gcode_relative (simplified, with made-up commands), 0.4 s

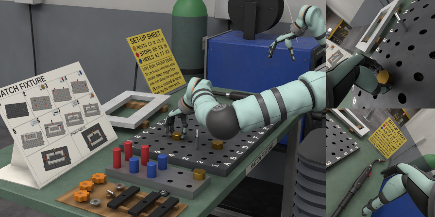R 407 -438 189, 0 0 -100, 100 -8 0, 81, tips 13 -10 103, 18 89 104, 3 90 105. L 569 156 16, 0 0 -100, -98 18 0, 29, tips 13 -18 104, 19 -60 106, 4 -60 105. Base. Camera -166 1516 623, 48 -82 -32, -86 -50 0

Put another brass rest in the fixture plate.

T2 G91 G1 X0.0 Y0.0 Z0.0 A0.0 B0.0 C0.0 S35.8
T2 M100 (thumb) -1.9 16.1 3.3
T2 M100 (index) 0.7 -11.8 2.3
T2 M100 (middle) -0.2 -7.3 1.2
